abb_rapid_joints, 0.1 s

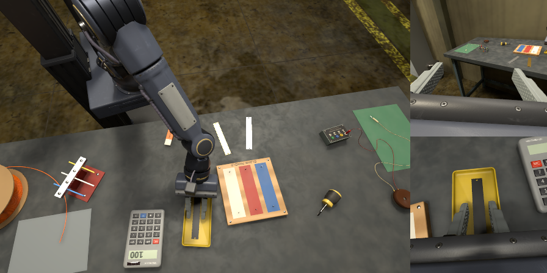R joints 67 20 -3 104 89 -32 120, 129 -722 874, -27 -64 -72, -92 39 0, 31. L joints -7 5 -8 132 92 58 28, 392 36 1106, 40 -91 -7, -90 -38 -20, 110. Torso joints 468. Camera 138 -781 1494, 14 41 -90, 94 -34 -1
T_ROB_R: MoveAbsJ [67.0,19.6,-3.4,104.4,89.5,-32.4,119.9], vmax, fine, tool0;
T_ROB_R: g_MoveTo 30.7;
T_ROB_L: MoveAbsJ [-7.2,4.7,-7.9,131.9,91.9,57.6,28.0], vmax, fine, tool0;
T_ROB_L: g_MoveTo 110.0;
Set_torso [468.3];

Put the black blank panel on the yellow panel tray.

T_ROB_R: MoveAbsJ [66.6,16.0,-2.6,104.8,94.7,-33.6,114.0], vmax, fine, tool0;
T_ROB_R: g_MoveTo 37.7;
